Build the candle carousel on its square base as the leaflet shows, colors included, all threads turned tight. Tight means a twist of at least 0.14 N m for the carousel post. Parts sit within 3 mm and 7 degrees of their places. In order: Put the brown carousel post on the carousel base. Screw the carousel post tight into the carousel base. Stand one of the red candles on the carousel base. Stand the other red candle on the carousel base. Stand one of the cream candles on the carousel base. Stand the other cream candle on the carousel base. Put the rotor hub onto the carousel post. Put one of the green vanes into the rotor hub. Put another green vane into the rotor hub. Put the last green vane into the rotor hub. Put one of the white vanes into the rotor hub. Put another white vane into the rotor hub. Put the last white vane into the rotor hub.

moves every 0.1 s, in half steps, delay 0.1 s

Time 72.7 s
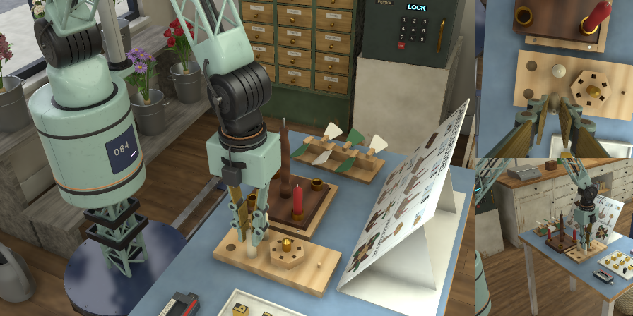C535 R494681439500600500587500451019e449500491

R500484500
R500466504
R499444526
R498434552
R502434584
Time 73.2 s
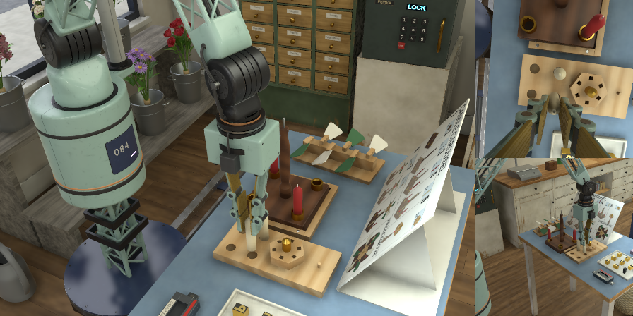C535 R494673442500600499587499451019e446496494

R503444608502500502500
R505464624
R505484626
R507510610
R506528586
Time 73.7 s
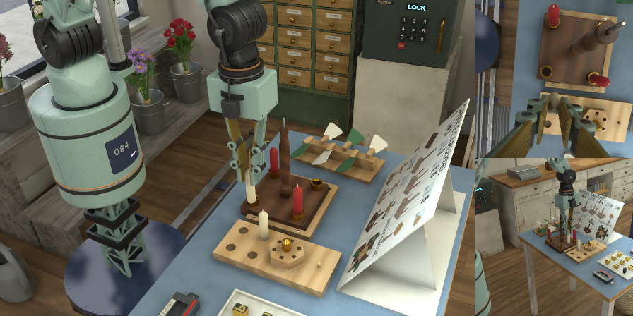C535 R495663471500600497587498451019e443482515

R502536554
R501534528
R500520510
R500508502
hold
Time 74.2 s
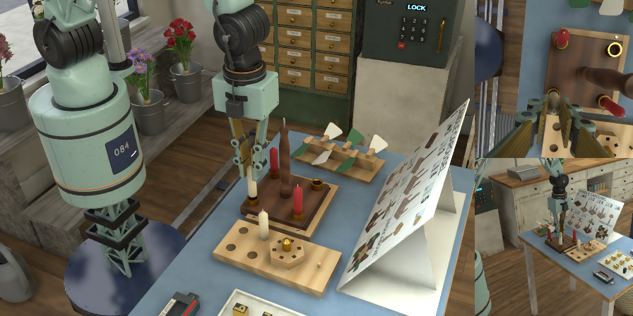C535 R496669481499600500587500451019e448484518

hold
hold
R500504500
R500508498
R500512498
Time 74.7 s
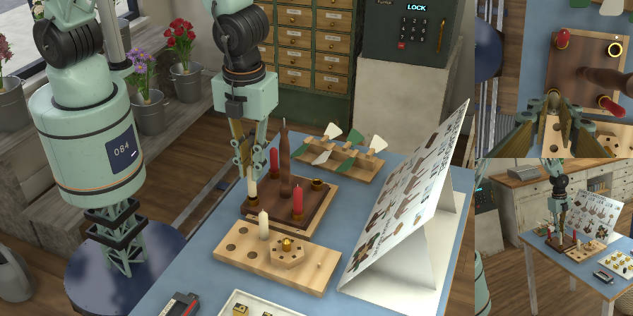C535 R496670481500600500587500451019e448484518

R498512500
R500512500
R500510500
R500510500
R500510500
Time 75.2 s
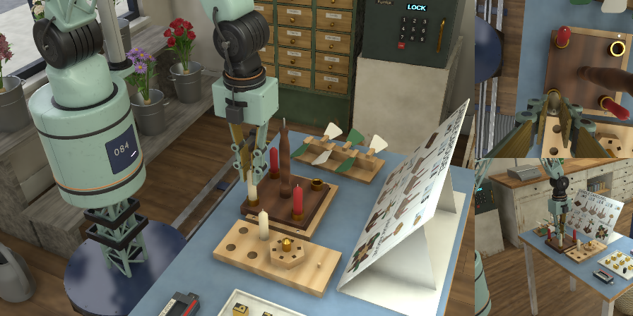C535 R496673480500600500587500451019e449485516

R500512500
R500510500
R500510500
R500510500
hold
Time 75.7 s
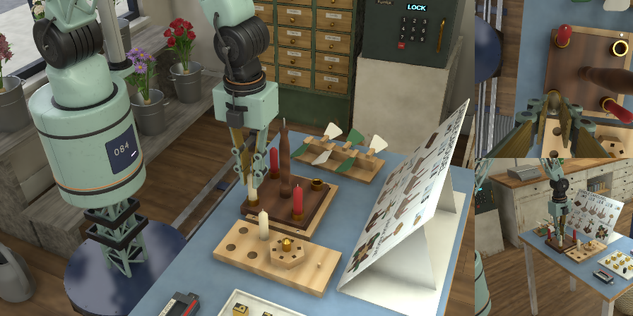C535 R496675481500600500587500451019e451487515

hold
R500500500
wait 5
R500500500500500498514
hold
hold
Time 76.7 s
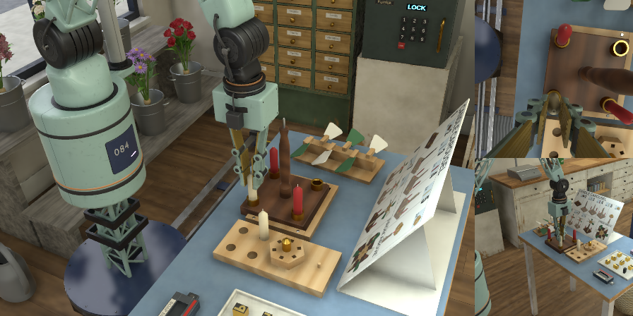C535 R495676481500600500587500451021e451487515

hold
hold
hold
R500494500
R498478500
R500458498
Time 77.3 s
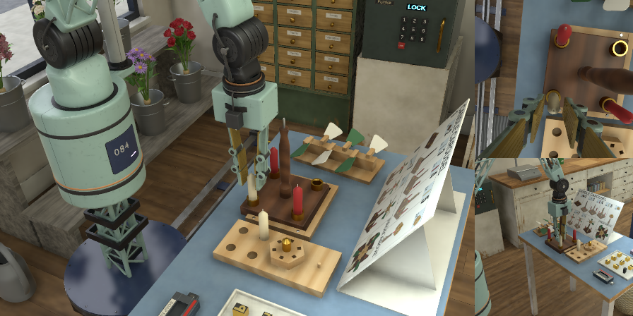C535 R496675481501600500587499451034e451487515

R500436496
R503430482
R512436451
R519458419502500502503
R524490397
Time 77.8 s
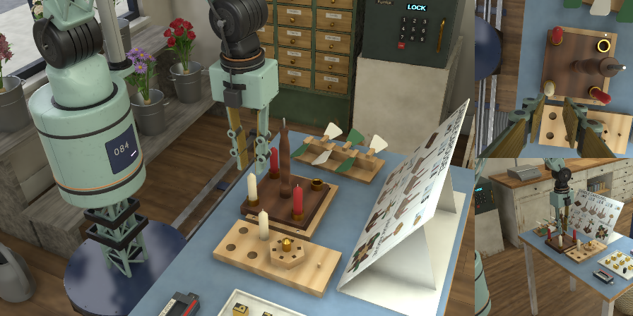C535 R497660474501600499587499451034e442480520

R522516397500500502500
R518538413
R513542437
R508538464
R503530484
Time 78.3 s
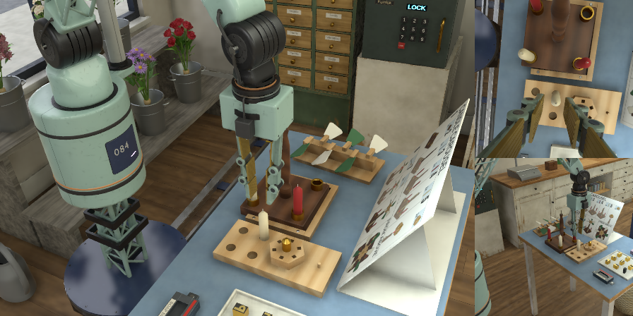C535 R501665453499600502587501451037e446489506

hold
hold
R500500500
hold
R500508500
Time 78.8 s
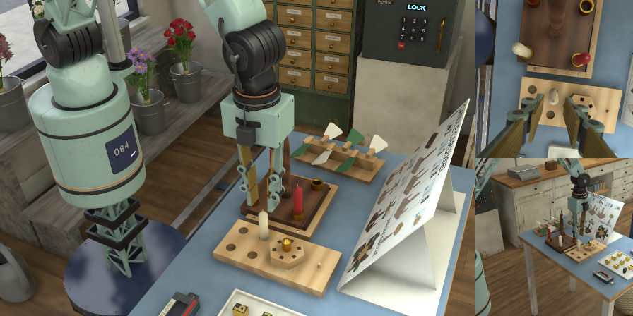C535 R501668452500600500587500451037e448491504

R498520500
R498536500
R500552500
R500554500
R500544500
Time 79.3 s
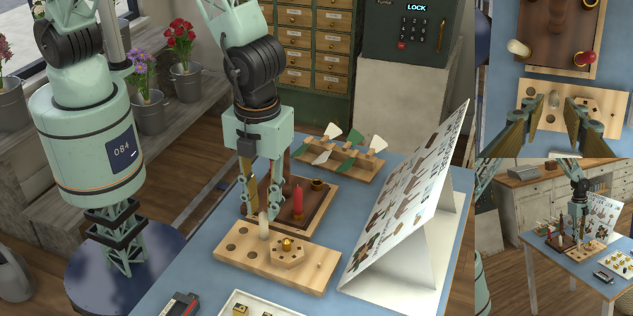C535 R501676452500600500587500451037e451495501

R498526500500500500474
hold
R500504500
hold
hold
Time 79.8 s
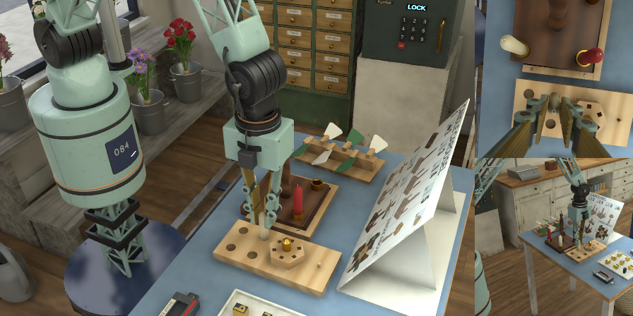C535 R501681452499600500587501451020e454498498

hold
R500494500
R502482500
R508464502
R524448505
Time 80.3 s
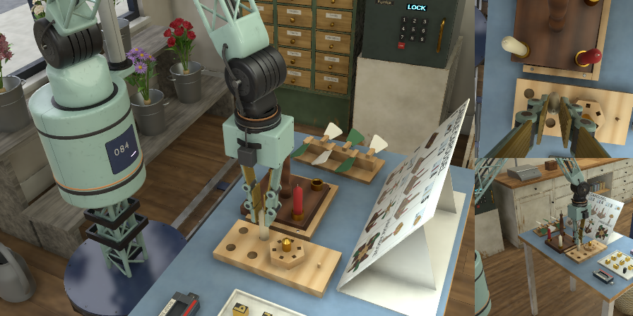C535 R501678452500600500587500451019e453497498

R548442510500500500500
R579444517
R601454528
R608462541
R597470560
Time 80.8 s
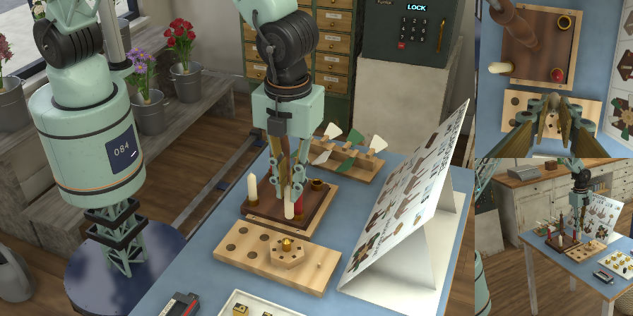C535 R519665457499600500587501451019e455494507

R578480585
R557492604
R537506613
R523518607
R514530591
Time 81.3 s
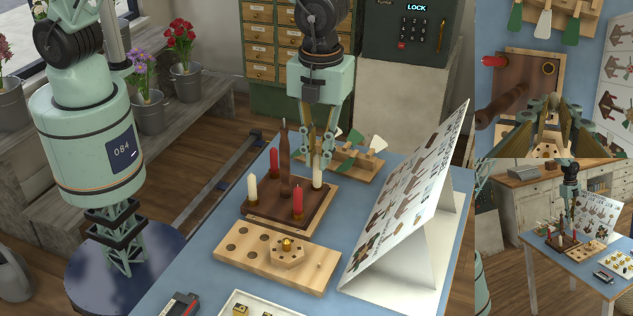C535 R535662480499600498587500451019e464493521

R509534566
R506532538
R501524516
R498514504
hold
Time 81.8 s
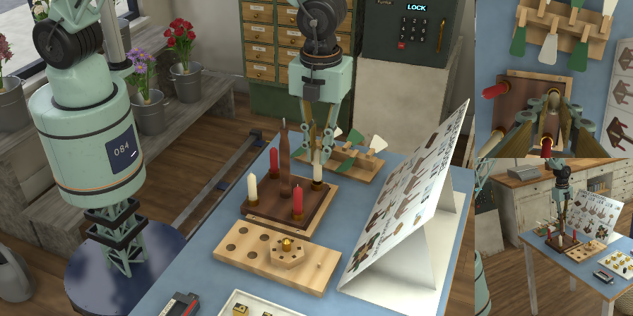C535 R536669492500600500587500451019e469494527

hold
hold
R500502500
R502506500502500502500
R502510500
R502512500
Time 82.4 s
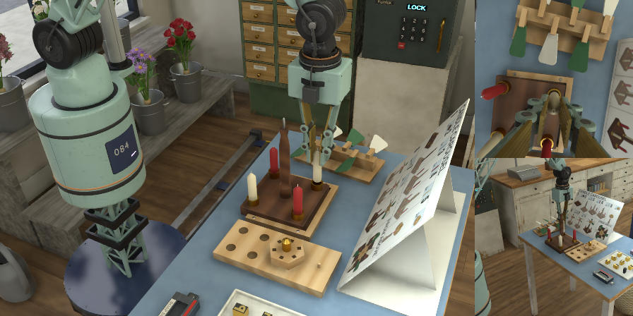C535 R536670492500600500587501451019e469495526

R500510500
R500508500
R500510500
R500510500
R500510500
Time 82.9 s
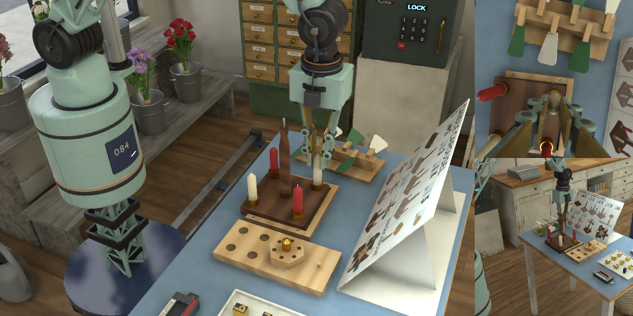C535 R536673492499600501587501451019e471497525

R500510500
R500510500
R500512500
R500510500
hold
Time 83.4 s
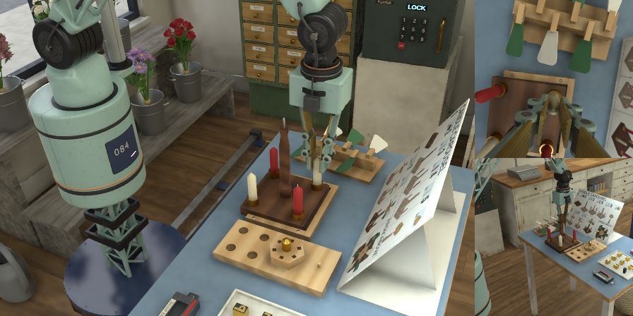C535 R536675492499600501587501451019e472498524

R500500500
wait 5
R500500500500500500514
hold
hold
hold
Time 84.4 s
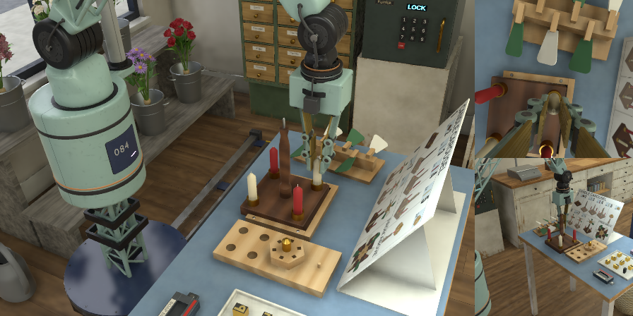C535 R536676492499600501587501451020e473498524

hold
hold
hold
R500486500
R500466500
R500440496
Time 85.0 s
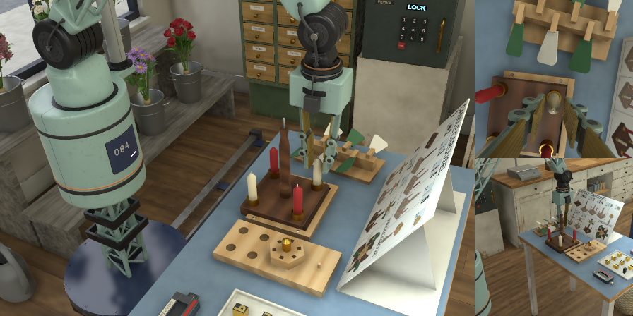C535 R537674492499600501587501451034e472498524

R497426488
R488428458
R477442423500500500503
R465468395
R453490384
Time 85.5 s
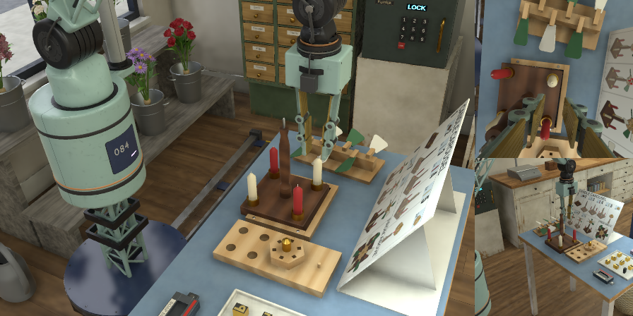C535 R533658481500600501587500451034e462490525

R449512380
R445530382
R447548390
R449558396
R456560410494502500500
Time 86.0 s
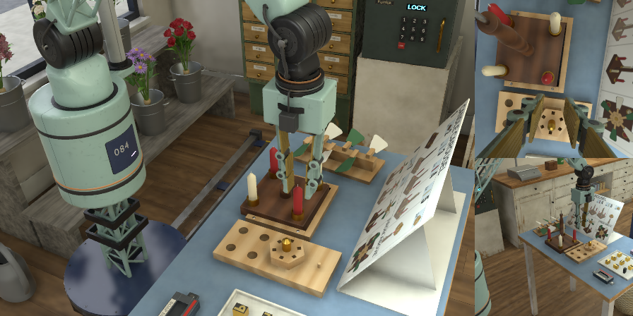C535 R520664452500600503587501451037e457495507

R467554425
R478542447
R486532465
R493518484
R498506496
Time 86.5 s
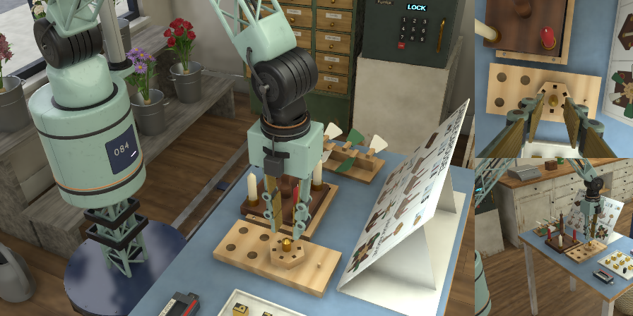C535 R513675437500600501587501450037e456503493

hold
hold
R500512500
R500526500
R500542500
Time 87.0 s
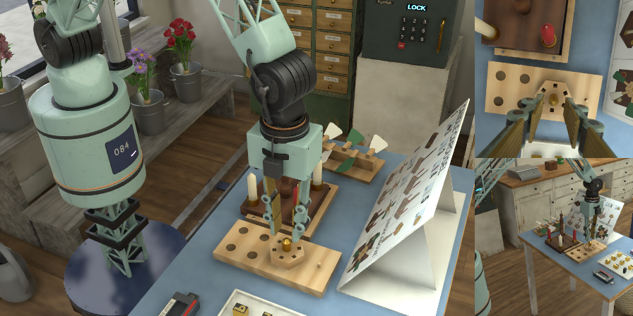C535 R513677437500600500587500451037e457504493

R498546500
R498540500
R500526500500500500473
R500512500
R500504500
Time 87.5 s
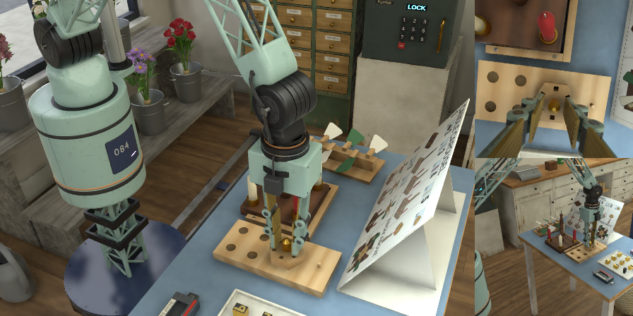C535 R513686437499600500587501451035e461509489

hold
hold
hold
R500498500
R500484500
R500466502
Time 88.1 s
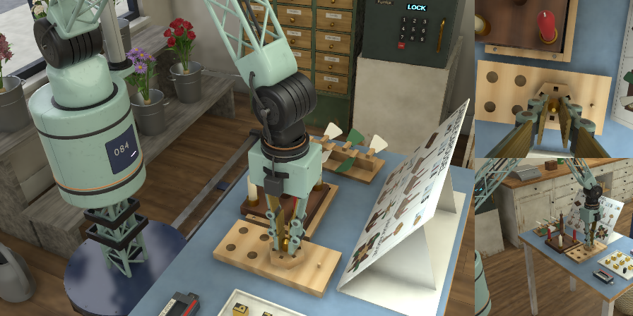C535 R513686437499600500587501451019e461509489

R500442510
R503426520
R504410542500500500500
R505402560
R505396566
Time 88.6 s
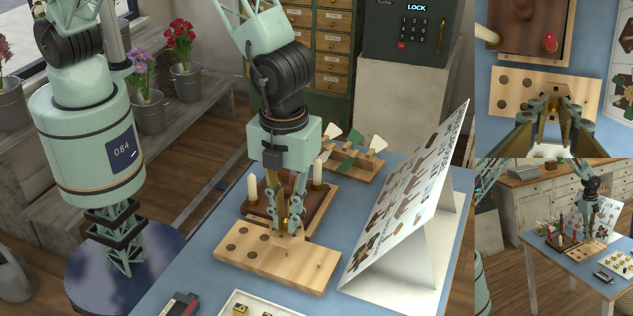C535 R513671441500600499587499450019e455499497

R505392564
R505390560
R504390558
R503392560
R503398566
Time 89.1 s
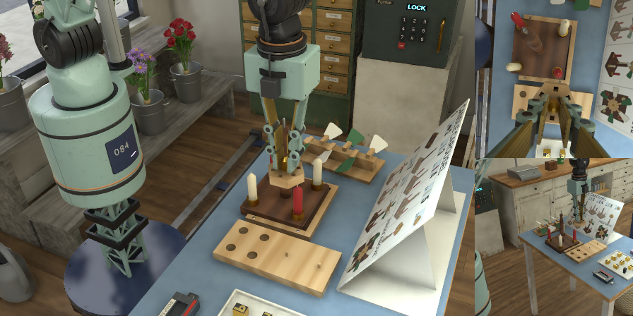C535 R514643458501600498587498451019e444483517

R505412578
R506430588
R506462590
R505492580
R504512556
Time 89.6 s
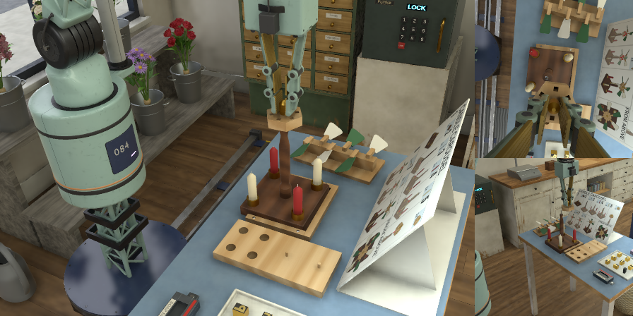C535 R515623478500600498587499450019e435472534

R501516534
R501510516
hold
hold
hold
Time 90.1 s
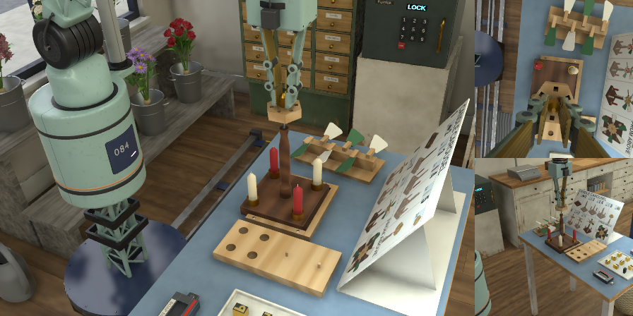C535 R516625487500600500587500451019e435471537

R500502500
R500504500
R500508498500502502500
R500510498
R500512500
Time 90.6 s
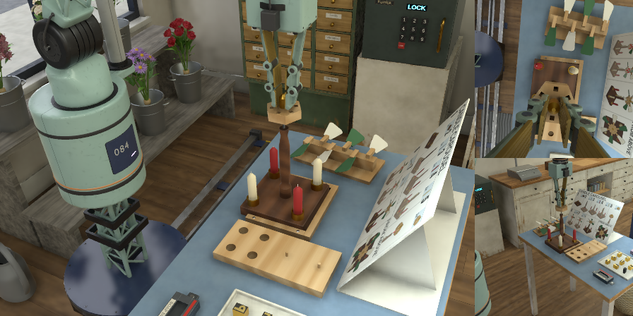C535 R516626486499600500587500450019e436472537

R500510500
R500510500
R500510500
R500510500
R500510500
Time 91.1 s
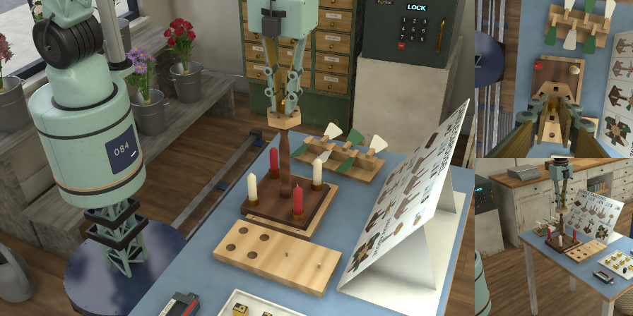C535 R516629486499600500586501450019e437473536

R500510500
R500510500
R500510500
R500510500
R500510500
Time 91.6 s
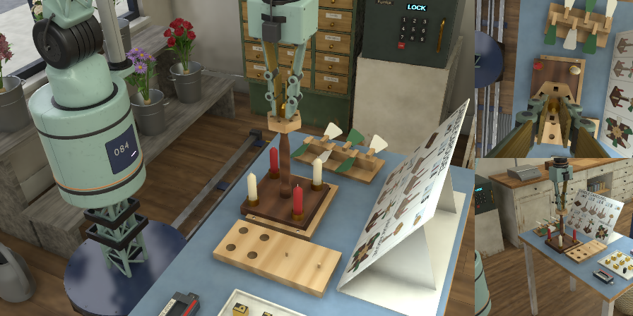C535 R516632486499600500586501450019e439473535

hold
hold
R500500500
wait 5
R500500500500500500513
hold
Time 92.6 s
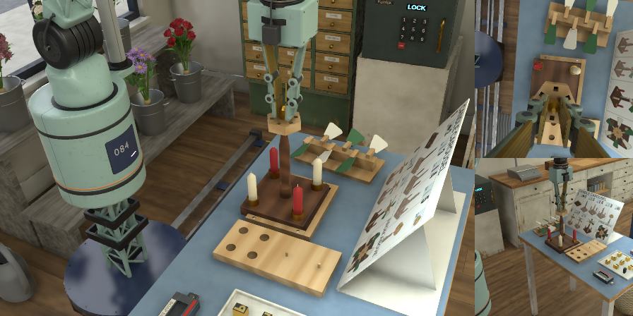C535 R516633486499600500586501450019e439474535

hold
hold
R500494500
R500478500
R502460502
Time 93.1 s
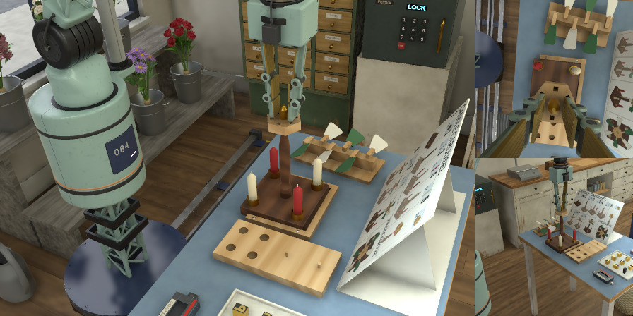C535 R516632486499600500586501450032e439474535

R508444510
R521450525
R536474550502502500500
R545512570502502500491
R542548582502504500500
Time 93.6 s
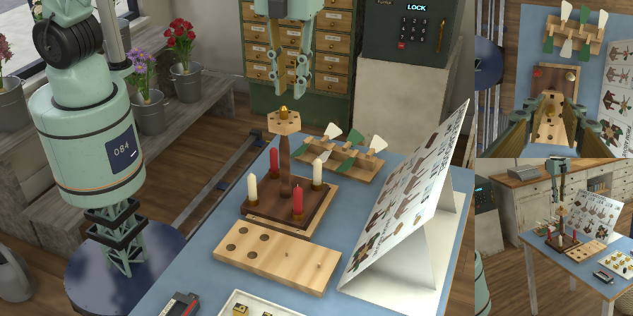C535 R521622493500600500586500449032e436471540

R534572585
R527588581502504498500
R523592575504504496500
R519594573504504496500
R519594571504504496500
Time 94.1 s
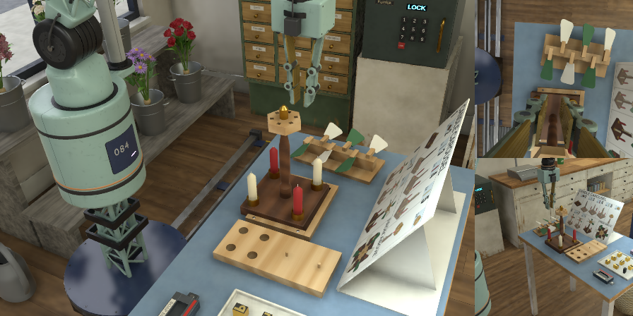C535 R529642514499600500584501446023e449476545

R519596573502504496500
R519598567502504496500
R521596565504504496500
R519590559
R516578545502502498500
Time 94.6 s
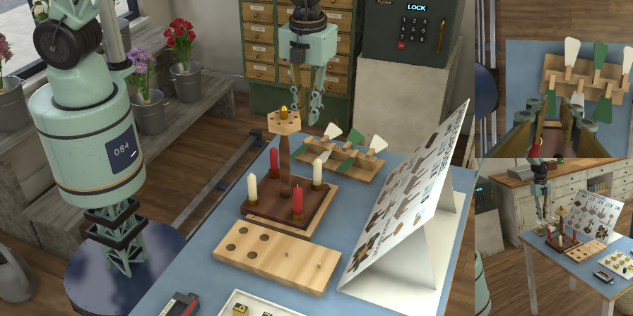C535 R535666531500600501582501443023e466485548

R509562532502502498500
R507546518
R502528508
hold
hold
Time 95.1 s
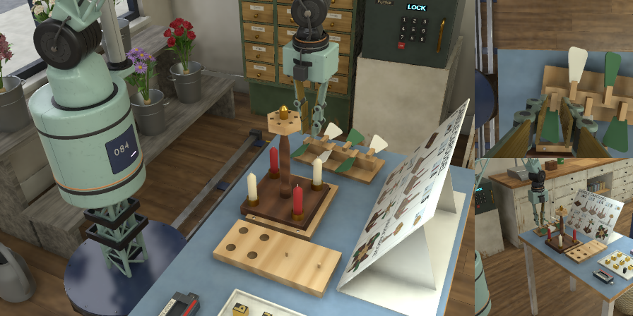C535 R537679537500600502582501443023e477493550

hold
R500516502
R502530502
R502538502
R500530502
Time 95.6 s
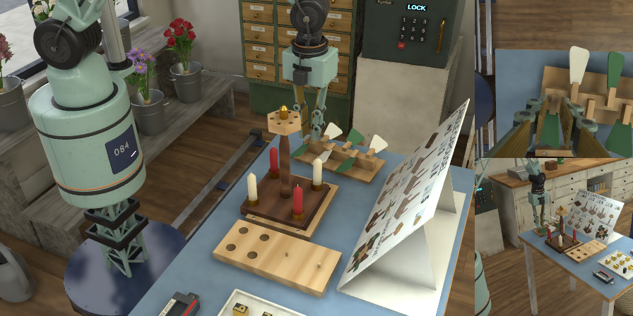C535 R537683537501600502582501443023e479495549

R500516502500500498500
hold
hold
R500498500500500500477
hold
R500500500
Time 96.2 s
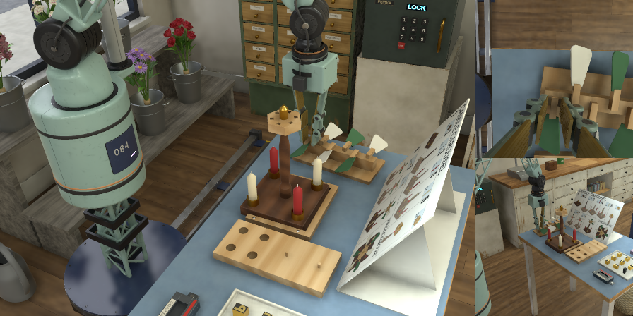C535 R537686538501600502582500443023e481497549

hold
hold
hold
hold
R500500500500500502500
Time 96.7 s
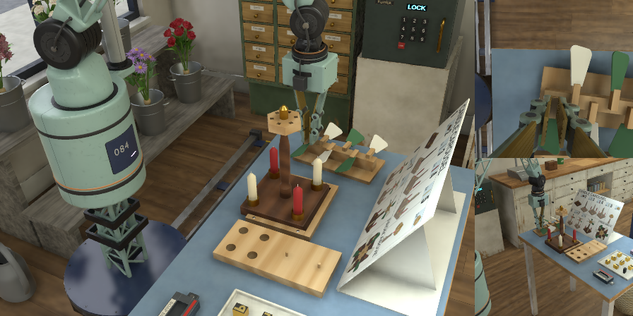C535 R537686538501600502582500443011e481497549

R502496500498500506500
R502488500
R502478500
R498472500
R500472500
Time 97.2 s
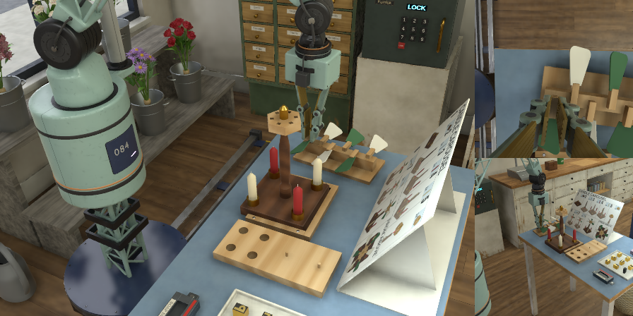C535 R537683538499600501582502443011e481497550

R500482500
hold
hold
hold
hold
R494486494
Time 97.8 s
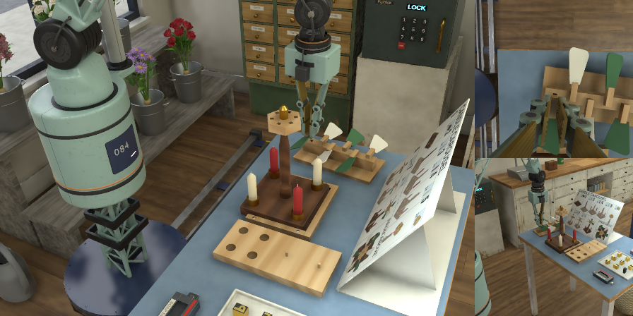C535 R537680538499600501582502443011e478495551

R485470489
R471446477500498500500
R461432468
R446418458502496502500
R440412451502496502500
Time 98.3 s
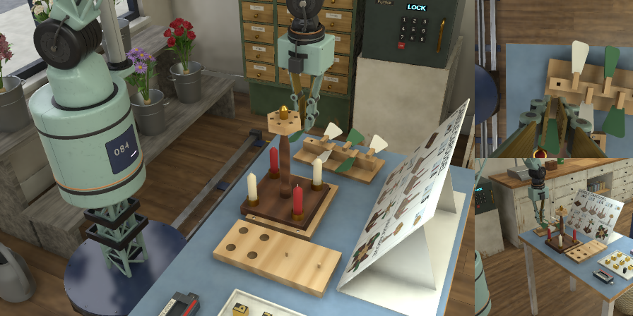C535 R532670533500600501582501443011e469487549

R438410447500496502500
R438412445500496502500
R439416441
R443416434500496504500
R451416428
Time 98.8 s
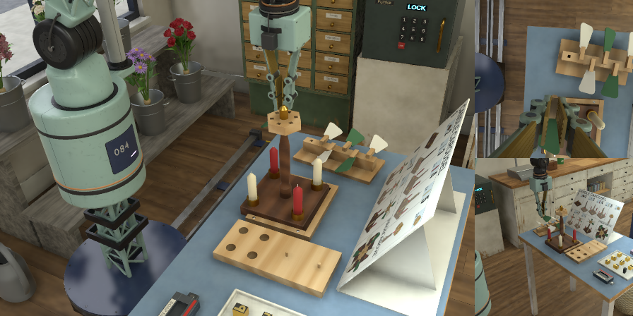C535 R516648520502600503584500446011e444473546

R457420420498496504500
R468426411498496502500
R482434403498496502500
R500448398
R516466395498496502500
